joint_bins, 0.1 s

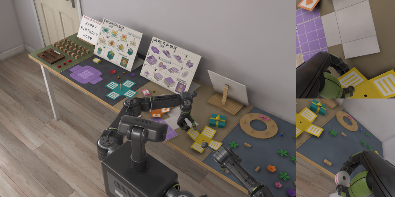R joints 112 64 -96 137 71 -82 76, 399 -206 145, 1 1 -100, 100 -1 1, 28, tips 16 26 124, 24 69 126, 6 68 125, -10 43 56, -22 42 51. L joints 87 27 -83 70 88 -92 142, 583 117 56, 10 -64 -76, 11 -76 65, 26, tips 15 -26 124, 24 -67 126, 6 -67 126, -10 -40 66, -22 -39 60. Torso joints 285. Base. Camera -543 -565 1340, 57 52 -63, 67 -74 -1

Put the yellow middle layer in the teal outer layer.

128 128 128 128 128 128 128 33 128 128 128 128 128 128 128 128 128 128 128 128 128 128 128 127 127 128 127 127 129 128 69 128 128 128 128 128 128 128 128 128 128 128 128 128 128 128 128 128 128 128
